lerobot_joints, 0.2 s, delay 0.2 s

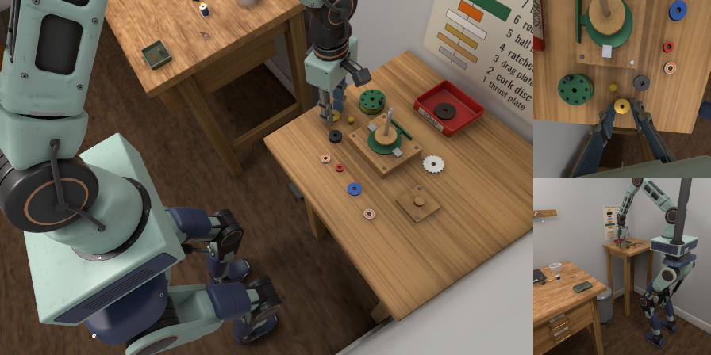R joints -16 44 -12 103 14 35 64, 519 55 843, 0 0 -100, -93 -37 1, 33. Torso joints 380. Base. Camera 246 -355 1479, 8 48 -87, 85 -49 -19
{"j1.pos": -15.6, "j2.pos": 43.6, "j3.pos": -11.7, "j4.pos": 103.3, "j5.pos": 13.8, "j6.pos": 34.8, "j7.pos": 64.0, "grip.pos": 24, "t1.pos": 379.8, "forward.pos": 0.0, "left.pos": 0.0, "turn_left.pos": 0.0}

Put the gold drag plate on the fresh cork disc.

{"j1.pos": -15.8, "j2.pos": 42.7, "j3.pos": -12.0, "j4.pos": 103.5, "j5.pos": 13.6, "j6.pos": 35.5, "j7.pos": 64.1, "grip.pos": 18, "t1.pos": 379.9, "forward.pos": -0.1, "left.pos": -0.1, "turn_left.pos": 0.0}
